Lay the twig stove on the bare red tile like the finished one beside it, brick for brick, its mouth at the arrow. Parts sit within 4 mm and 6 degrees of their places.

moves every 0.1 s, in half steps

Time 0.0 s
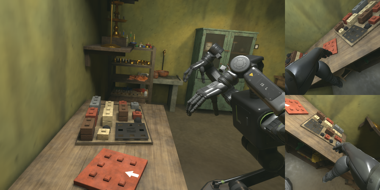C518 R593559533500600500400500499096t515488623i521606624m504606625r487607622l472604602e632541605 L572567423500600500600500501096t515512623i521394624m504394625r487393622l472396602e637558369

R502498500 L502498500
R504492500 L504492500
R506482501500500502500e484500496 L506480501500500502500e490498503
R508466501e481492494 L508464503e487490505
R508454501e483480492 L508452503e489478509
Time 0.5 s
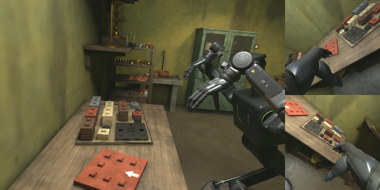C518 R594554532499600500400499499096t515488623i521606624m504606625r487607622l472604602e630540604 L573562423499600500600501501096t515512623i521394624m504394625r487393622l472396602e636557369

R506446503e487472489 L506444501e489472511
R504446502e491468491 L504444500e493468511
R502450500e497466494 L502450502500500500500e497464510
R502454500500500502500e501464494 L500454502e501464508
R502456500e502464496 L500456500e503464508
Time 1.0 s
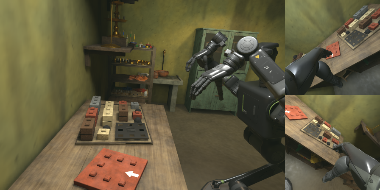C518 R595541533499600500400499499096t515488623i521606624m504606625r487607622l472604602e629532602 L573549423499600500600501501096t515512623i521394624m504394625r487393622l472396602e635548372

R500452502e505462494 L502452500e503460508
R500458502e504464496 L502458500e503464506
R500458500e505464494 L500458502e501464508
R502460500e503466494 L500458502e499468508
R500460502e503466494 L500458500e499468508
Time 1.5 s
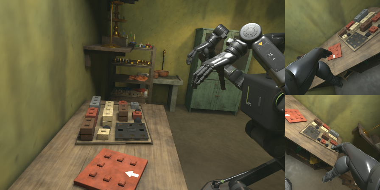C518 R594530533499600500400499499096t515488623i521606624m504606625r487607622l472604602e630523601 L573538423499600500600501501096t515512623i521394624m504394625r487393622l472396602e635539374

R500458502500500498500e503464494 L500458500e499468508
R500458500e503464494 L500460502e499466508
R500460500e503466494 L502460502e497468510
R500464502e500470496 L500464500e497474510
R500466502e500470498 L500466500e497474510
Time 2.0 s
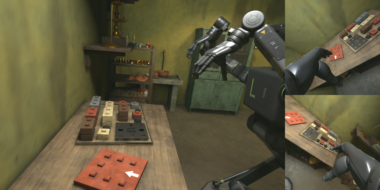C518 R593521533500600500400500499096t515488623i521606624m504606625r487607622l472604602e630514599 L573528423499600500600501501096t515512623i521394624m504394625r487393622l472396602e635531376

R500472500e500472500 L500472502500500498500e497478508
R500484500500500500500e496486498 L500484502e491492507
Re494500497 Le489504505
hold
R502494500500500500500
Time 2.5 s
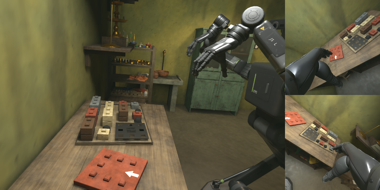C518 R593519533500600500400500499096t515488623i521606624m504606625r487607622l472604602e630511599 L572526423500600500600500501096t515512623i521394624m504394625r487393622l472396602e634530378

hold
hold
hold
R502498502 B503497499
L502498500 B508491496
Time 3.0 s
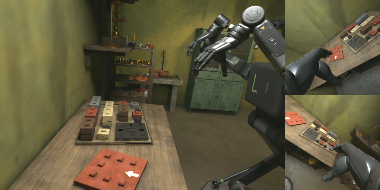C518 R593518533500600500400500499096t515488623i521606624m504606625r487607622l472604602e629511599 L572526424500600501600500501096t515512623i521394624m504394625r487393622l472396602e633529378

B514484493
B520477490
B526470487
B531464485
B536459483
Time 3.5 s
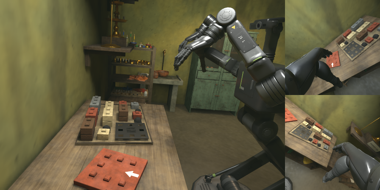C518 R581518554500600500400500504096t515488623i521606624m504606625r487607622l472604602e622512616 L555526445500600500600500497096t515512623i521394624m504394625r487393622l472396602e616529395

B539456481
B542453480
B543450479
B544448478
B545447477
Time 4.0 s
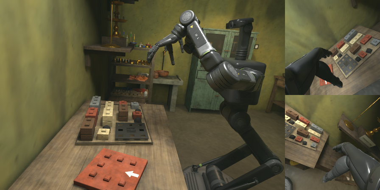C518 R563518589500600500401500512096t515488623i521606624m504606625r487607622l472604602e609511647 L528526483500600501599500489096t515512623i521394624m504394625r487393622l472396602e587530427

B545449478
B544450479
B542452480
B539455481
B535460482
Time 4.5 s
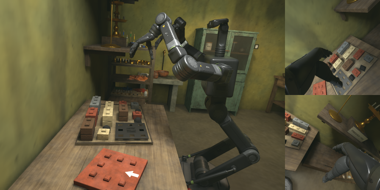C518 R548518626500600500402500519096t515488623i521606624m504606625r487607622l472604602e599511680 L505526523500600500598500481096t515512623i521394624m504394625r487393622l472396602e559529462

B530465485
B525471488
B520477490
B515484493
B508491496
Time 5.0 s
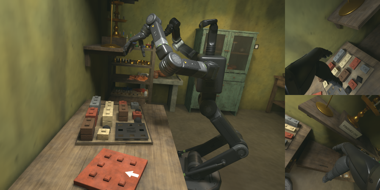C518 R542518645500600500403500523096t515488623i521606624m504606625r487607622l472604602e594511699 L496526544500600500597500477096t515512623i521394624m504394625r487393622l472396602e545529483

hold
hold
hold
hold
hold
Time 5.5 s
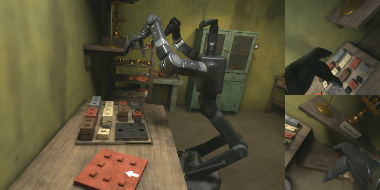C518 R542518644500600500403500523096t515488623i521606624m504606625r487607622l472604602e594511700 L496526543500600501597500477096t515512623i521394624m504394625r487393622l472396602e544529484

hold
hold
hold
hold
R502498500 E504505
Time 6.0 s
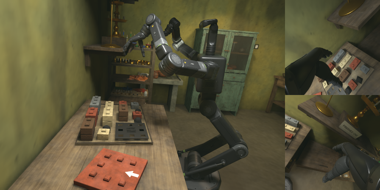C518 R542518644500600500403500523096t515488623i521606624m504606625r487607622l472604602e594511700 L496526543500600500597500477096t515512623i521394624m504394625r487393622l472396602e544529484

E518526
E539557
E558587
E568601
E564595
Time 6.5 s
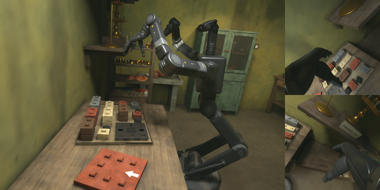C518 R542518644500600500403500523096t515488623i521606624m504606625r487607622l472604602e594511700 L495526543500600500597500477096t515512623i521394624m504394625r487393622l472396602e544529484

L502498500 E547569
hold
hold
hold
hold
hold
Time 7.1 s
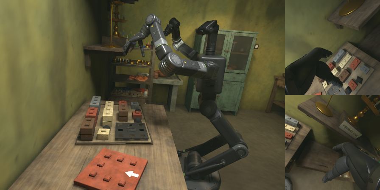C518 R542518644500600500403500523096t515488623i521606624m504606625r487607622l472604602e594511700 L495526543500600500597500477096t515512623i521394624m504394625r487393622l472396602e544530484

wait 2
Lm500502500
Li498500500m500519499r500511501l500502501
Li496500500m500544485r500542494l502524507
Li495500500m501554462r502563467l506554496
Lm502539457r503549448l507560468
Li498500500m502516470l505537455
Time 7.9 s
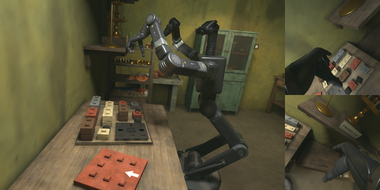C518 R542518644500600500403500523096t515488623i521606624m504606625r487607622l472604602e594511700 L495526543500600500597500477073t515512623i516396624m505453590r489458589l477452596e544530484

Lm501504488l501510466
Lm500501494
Li500501500m500500496r500499495l500499494
L502490500t500494502i500506502
L500480500t500489501i500511501e499482504
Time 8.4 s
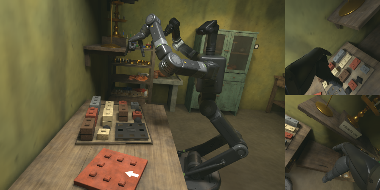C518 R542518644500600500403500523096t515488623i521606624m504606625r487607622l472604602e594511700 L495526543500600500597500477070t515511623i515397624m506456575r490460567l478461560e544529484

L484488500500496500500t500489501i500508501e500480502
L463508501500492500500t500491500i500504500e497490503
L442534501500490500500t500496500i500504500e494504509
L432556500500488500500t500496500i500506500m500500499
L428572499500488502500t500482500i500519500m500500497r500500498l500499498
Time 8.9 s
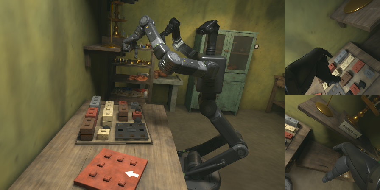C518 R542518644500600500403500523096t515488623i521606624m504606625r487607622l472604602e594511700 L484530543501600500599499484050t515498625i515409626m506456574r490459566l479461560e543528486

L428582501500488502500t500498500i500502500m500501500r500501500l500499500
L428584501500488502500t500504500i500495500m500500501
L428584499500488502500r500500501
L430586500500488502500
L432588500500488502500
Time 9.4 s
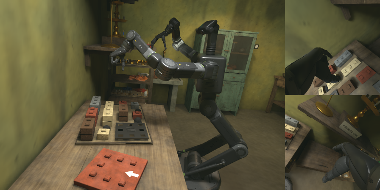C518 R542518644500600500403500523096t515488623i521606624m504606625r487607622l472604602e594511700 L465552543501600500600499494049t515496625i515410626m506456574r490460566l478460560e540538491

L432588500500488502500
L432588500500488502500
L434590501500488502500
L434592501500488502500
L436590501501488502500
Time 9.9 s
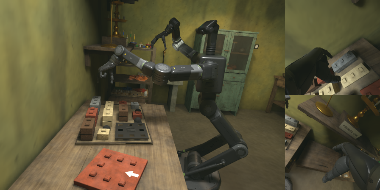C518 R542518644500600500403500523096t515488623i521606624m504606625r487607622l472604602e594511700 L448575543501600500600499504049t515497625i515410626m506456574r490460566l478460560e535546501

L440588500501490502500
L449578500500492502500
L459566501500492502500
L473550502500494502500
L485536501
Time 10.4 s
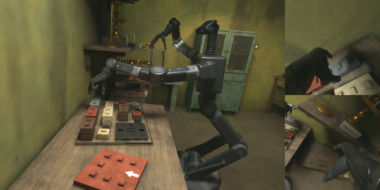C518 R542518645500600500403500523096t515488623i521606624m504606625r487607622l472604602e594511700 L435595543500600500599500511049t515497625i515410626m506456574r490460566l478460560e532552514

L494520501
hold
hold
hold
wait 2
L502494499
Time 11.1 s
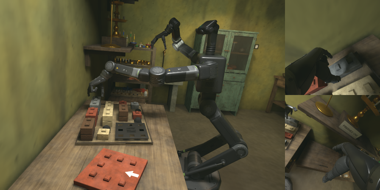C518 R542518644500600500403500523096t515488623i521606624m504606625r487607622l472604602e594511700 L434598543500600500599500512049t515497625i515410626m506456574r490460566l478460560e532553516

L504494499
L504494501
hold
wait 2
L500516498500498500500
L501534496
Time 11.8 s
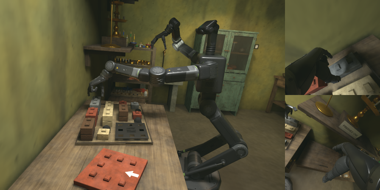C518 R542518644500600500403500523096t515488623i521606624m504606625r487607622l472604602e594511700 L434598543500600500599500512049t515497625i515410626m506456574r490460566l478460560e532553516

L503548497
L502544499
L502534500
L502524500
L502512500
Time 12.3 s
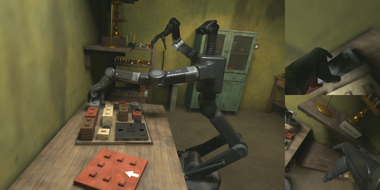C518 R542518644500600500403500523096t515488623i521606624m504606625r487607622l472604602e594511700 L434609543500600500599500512049t515497625i515410626m506456574r490460566l478460560e533558518

L502506499
hold
hold
hold
L504498501t500497500i500504500
Lt500491500i500509500
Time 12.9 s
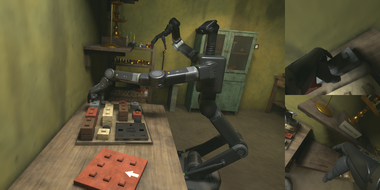C518 R542518644500600500403500523096t515488623i521606624m504606625r487607622l472604602e594511700 L434610543500600500599500512048t515496625i515410626m506456574r490460566l478460560e533558518

L502500499500500498500t500490500i500510500
L502500499t500491500i500510500
Lt500493500i500504500
L502496500t500495499i500507499
L502494500t502476496i503525495m500500497r500500497l501500498
L502490500t503460488i505541486
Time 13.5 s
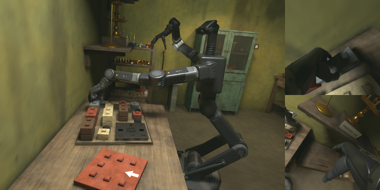C518 R542518644500600500403500523096t515488623i521606624m504606625r487607622l472604602e594511700 L434610543501600500599499513034t515487625i515421626m506456574r490460565l479460559e533558519

L502480499t504455486i506545483m500500497r500500497l501500497
L503466497t504455485m500500497r500500497
L507446489501498502500t504460488i505541486m500500497r500500497l500500498
L514434477500494502500t503466491i505535490m500500497r500500497l500500498e501474459
L524428450500488500500t501475495i505527494m500500497r500500497l500500498
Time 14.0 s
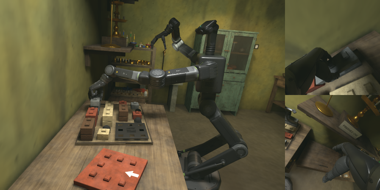C518 R542518645500600500403500523096t515488623i521606624m504606625r487607622l472604602e594511700 L435602541500600500599500514033t517486625i513421625m506456568r490460561l479460555e533555514

L535428432500482500500t499482497i504520497m500500497l500499498
L541438413500478500500t498487498i502516498m500500497r500499497l500499498
L545452406500476500500t499490499i501512499m500500497l500499498
L546466400500476498500t500489498i501513498l500499498
L547470398502474500500t501482498i501518497m500499499r499499499
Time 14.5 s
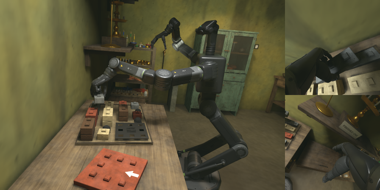C518 R542518644500600500403500523096t515488623i521606624m504606625r487607622l472604602e594511700 L445590519500600500595500532035t515488624i516421626m506456564r491459557l478459552e539552493

L547478398500474500500t502472495i502527494r499498500
L549482398500474500500t503467493i503531492r499498500e540492434
L549488398500476498500r500499499e541490438
L549490397500474498500t502470494i503529493m500500499r500499499e544494443
L549494397500474500500t502472494i503528493e543492447
